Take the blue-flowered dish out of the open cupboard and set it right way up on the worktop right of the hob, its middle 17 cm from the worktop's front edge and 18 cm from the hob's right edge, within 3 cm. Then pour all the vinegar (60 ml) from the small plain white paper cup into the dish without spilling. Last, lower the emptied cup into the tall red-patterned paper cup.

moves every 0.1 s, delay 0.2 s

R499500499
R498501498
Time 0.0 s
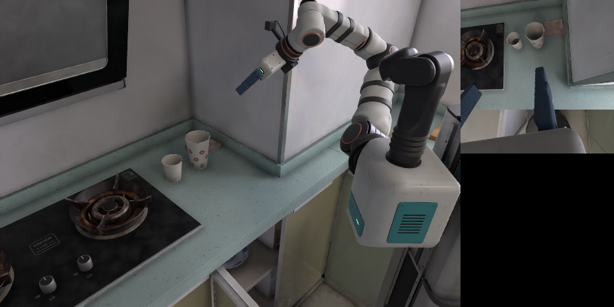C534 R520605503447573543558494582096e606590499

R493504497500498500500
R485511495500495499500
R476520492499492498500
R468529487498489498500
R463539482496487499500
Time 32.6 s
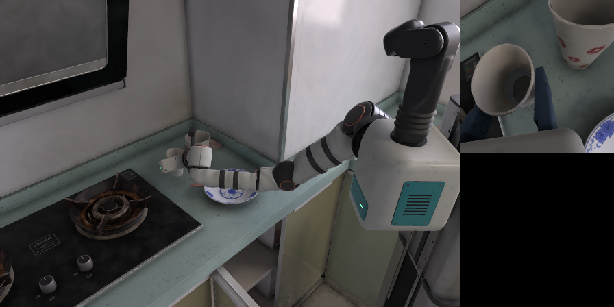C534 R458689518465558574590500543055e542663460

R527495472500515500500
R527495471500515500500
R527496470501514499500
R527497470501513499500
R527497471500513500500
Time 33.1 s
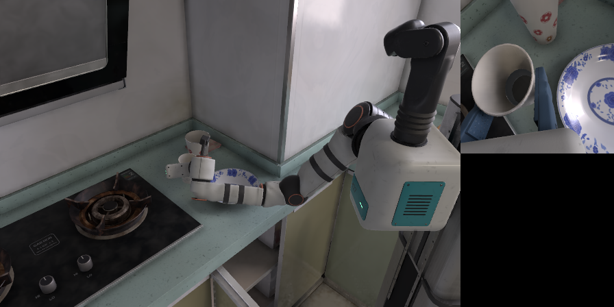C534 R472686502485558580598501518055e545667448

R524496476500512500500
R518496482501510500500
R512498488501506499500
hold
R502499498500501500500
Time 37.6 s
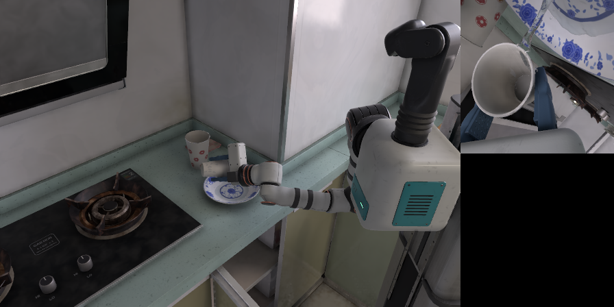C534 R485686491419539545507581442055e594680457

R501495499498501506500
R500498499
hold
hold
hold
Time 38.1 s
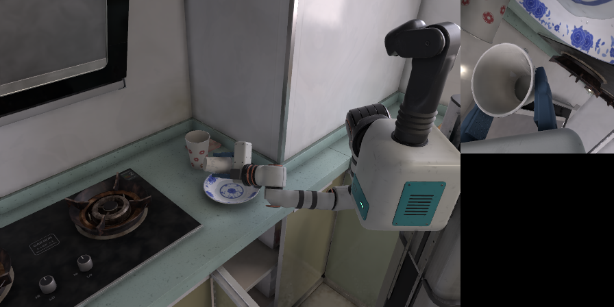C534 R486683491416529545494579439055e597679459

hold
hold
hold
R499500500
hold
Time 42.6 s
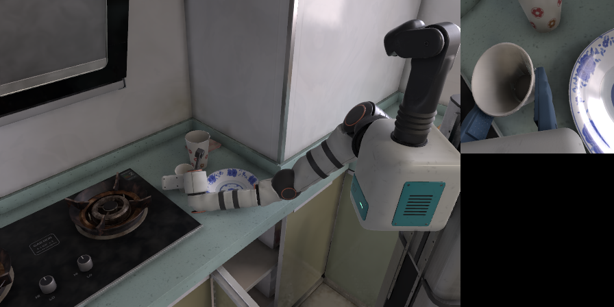C534 R467699506486557581599500517055e540662451

hold
hold
R503493498
R507484497
R509475496499500500500
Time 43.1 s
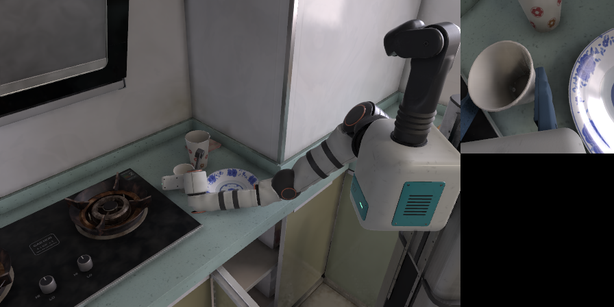C534 R467699506486557581599500517085e540663451

R507468495496500499500
R503468494492500498496
R500474494487499497500
R497483495484498497474
R494491496483498497500
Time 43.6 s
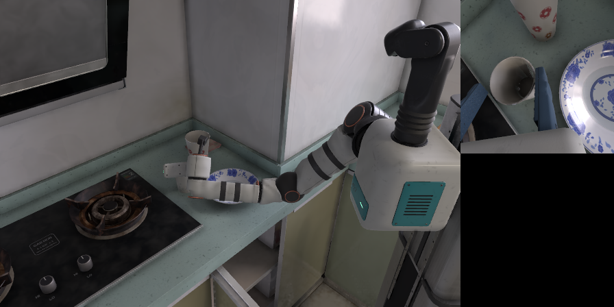C534 R470686504486563577598500518085e541664450

R492497497483499497468
R490499499483499497500
R489500500484499497472
R489500501486499497500
R492499501490499498500
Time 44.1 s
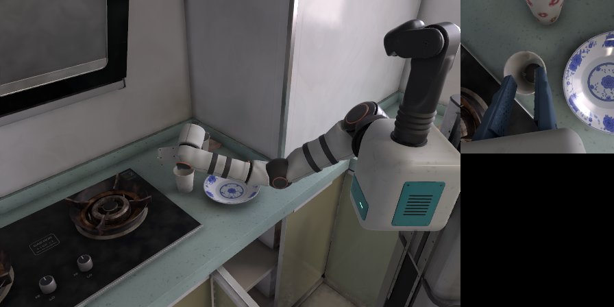C534 R465682503490586550598500521029e532652458

hold
hold
hold
hold
hold
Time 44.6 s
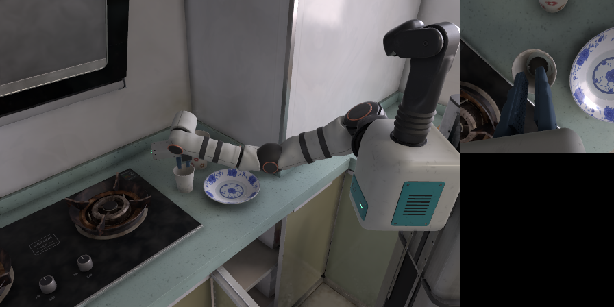C534 R462682503492592539598499522016e529646460

hold
hold
hold
R502509500
R503519502
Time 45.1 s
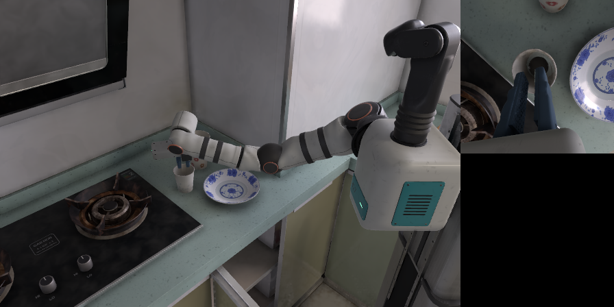C534 R462682503491592539598500522016e529647460

R504521503
R503518502500500501525
R503511501
R503503500
R503499499
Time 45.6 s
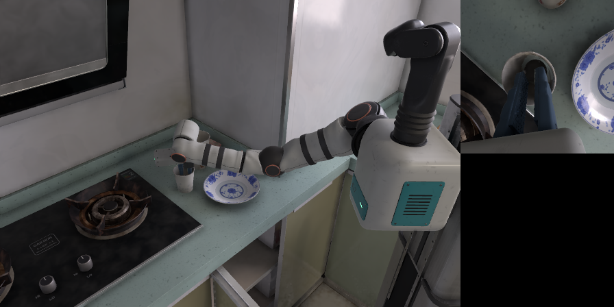C534 R463691504491592539598500522016e531650460

R503499499
R502498500
R502496500
R501488499
R501478499
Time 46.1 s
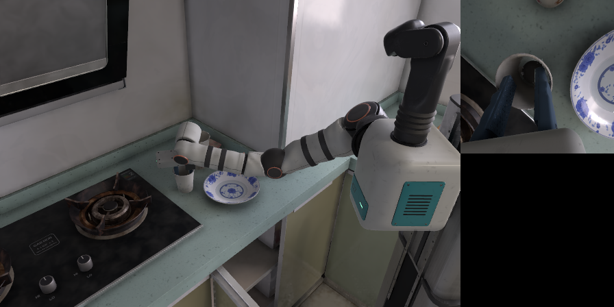C534 R464692505491592539598500522035e532651461

R502467504
R504460509
R505457515500499499500
R505456520
R506458525500499500500
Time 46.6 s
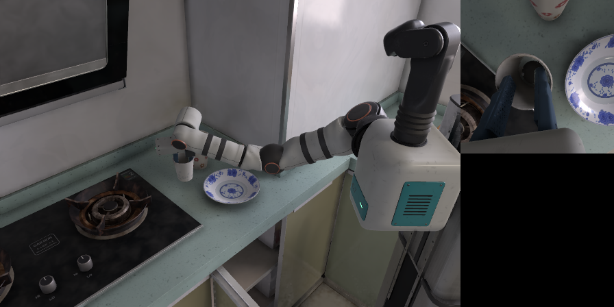C534 R465678507490591539597501522036e530648463

R508462529500498500500
R510470534500497500500
R511479539
R512489541501498500500
R511497537501497500500
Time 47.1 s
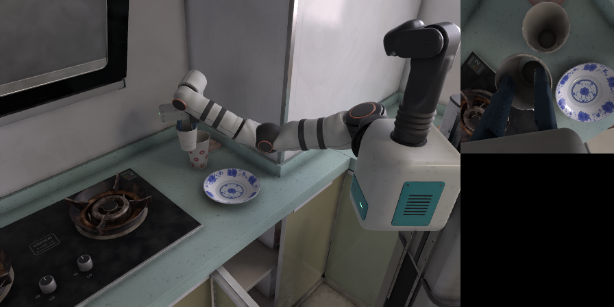C534 R468656525489592538596500527036e528633474

R509501528
R507503518
R504501508
hold
hold
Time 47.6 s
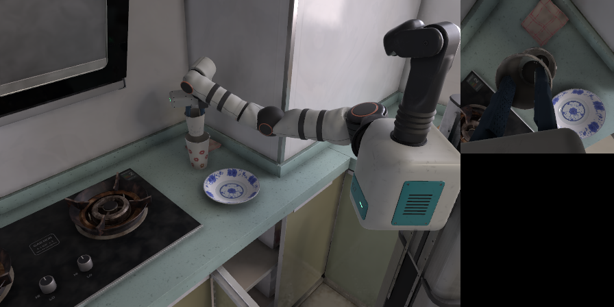C534 R473656541489592538596500529036e529629481

R501500498500499500500
R501500499
hold
hold
R501511498
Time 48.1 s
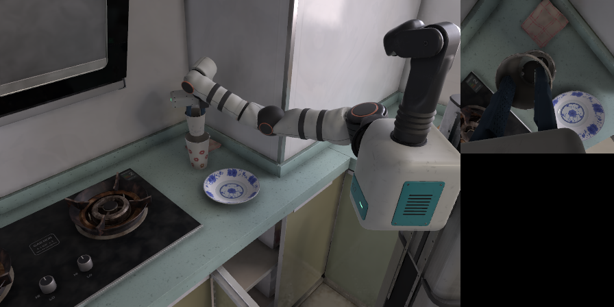C534 R473656541488592538595500530036e530628481

R500524498
R500532498
R502536498
R503534499
R503530499
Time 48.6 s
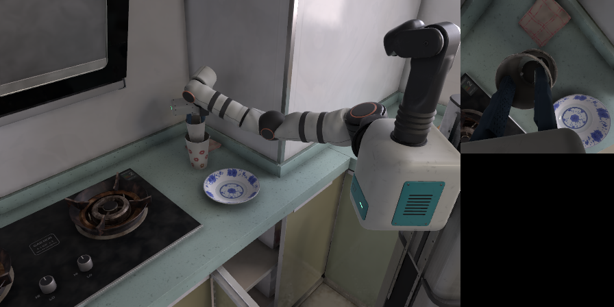C534 R473665541488592538595500530036e531634481

R502524499
R501519499
R501515498
R501513498
R502508499
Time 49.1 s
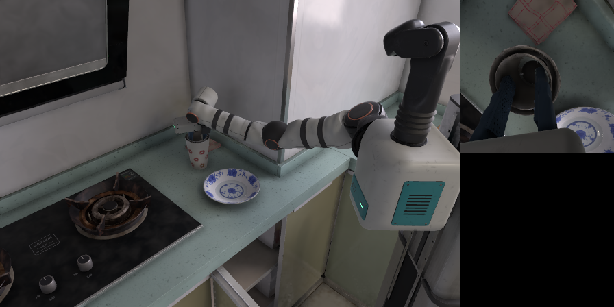C534 R473682541488592538595500530036e534641481

hold
hold
R501498499
R501498499500500500490
R501499499500500500490
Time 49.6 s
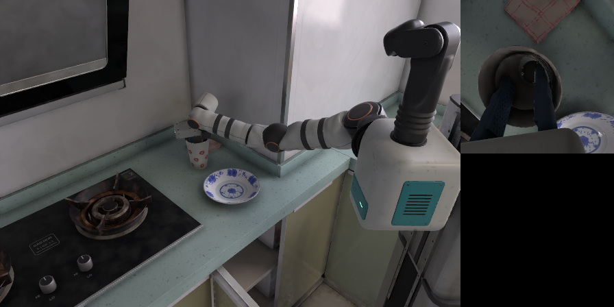C534 R473686541488592538595500530036e535642480

R501499499500500500490
hold
R501499499500500500491
hold
hold
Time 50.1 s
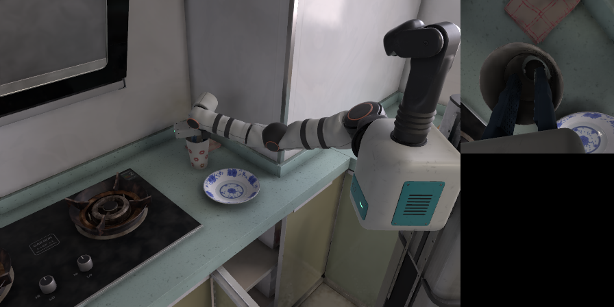C534 R473685541488592538595500530026e534642480

hold
hold
R500498498
R498496497
R498486498
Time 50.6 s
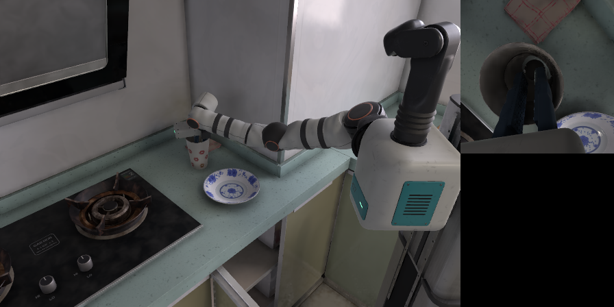C534 R473685541489592538595500530016e534641480

R500475499
R501468499
R502465498500500501517
R504470496501500501500
R506477494503501500535
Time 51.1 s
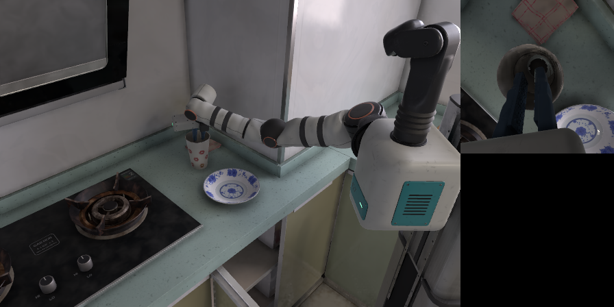C534 R472676541488592538595500530016e532638480

R509480490505501501500
R514482486507500502530
R519484482510500503500
R523486479512500503520
R525489476514501503500
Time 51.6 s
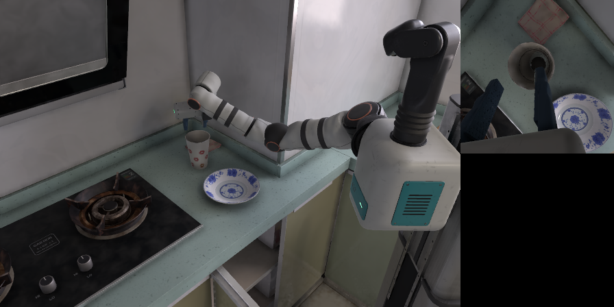C534 R476663537485588545595501530067e536644481

R526491474514501503512
R524494477512501503500
R518498483509501502500
R510500491505501501500
hold
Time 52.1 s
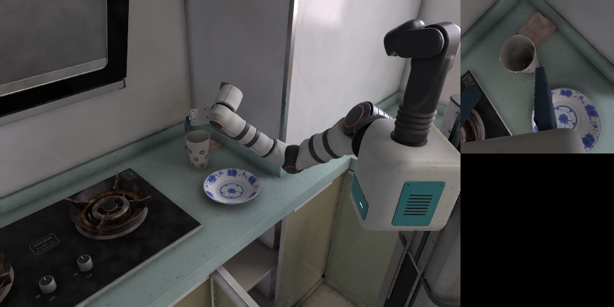C534 R489656524479573565595501530096e549661478

hold
hold
hold
hold
R501499499
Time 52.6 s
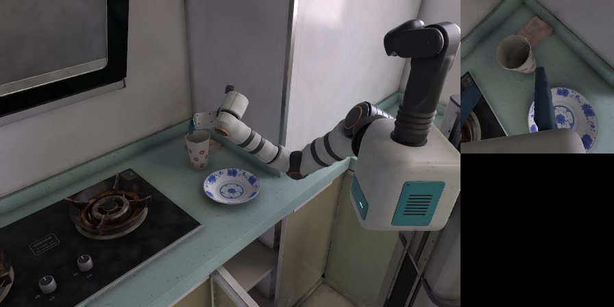C534 R491657522479570568596500529096e551664476

hold
hold
hold
hold
hold
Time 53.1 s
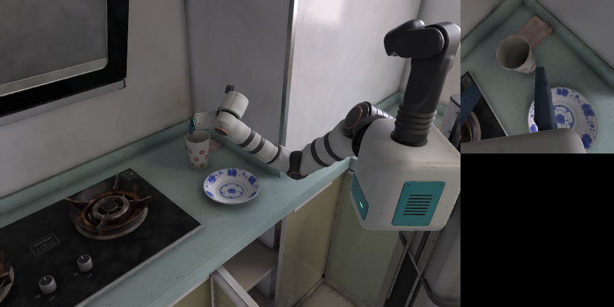C534 R491656522479570568596500529096e551664476

hold
hold
hold
hold
hold
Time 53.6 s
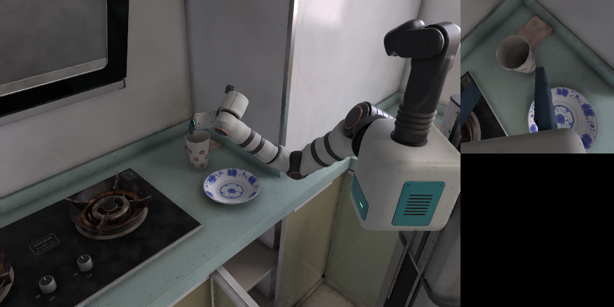C534 R491656522479570568596500529096e551664476

hold
